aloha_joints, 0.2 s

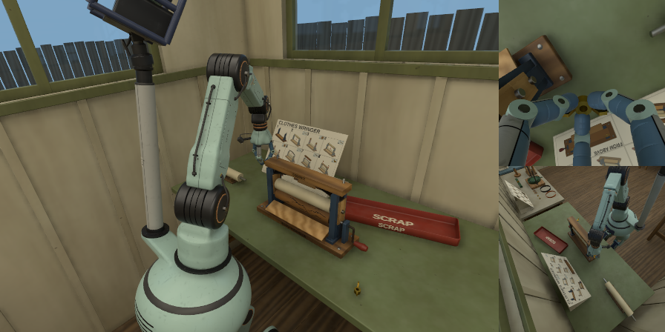R joints -29 19 98 -7 54 3, 416 232 197, 0 -1 -100, 87 50 -1, 13, tips 0 -13 146, 13 8 146, -13 8 146. Torso joints 208. Base. Camera -347 -580 740, 57 68 -45, 74 -67 -8
[-0.508, 0.333, 1.717, -0.116, 0.944, 0.052, 0.09, 0.000, -0.013, 0.146, 0.013, 0.008, 0.146, -0.013, 0.008, 0.146, 0.208, 0.000, 0.000, 0.000]

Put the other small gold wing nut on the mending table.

[-0.523, 0.440, 1.735, -0.123, 0.812, 0.318, 0.00, 0.000, -0.006, 0.142, -0.002, 0.004, 0.139, 0.002, 0.001, 0.137, 0.208, 0.000, 0.000, 0.000]
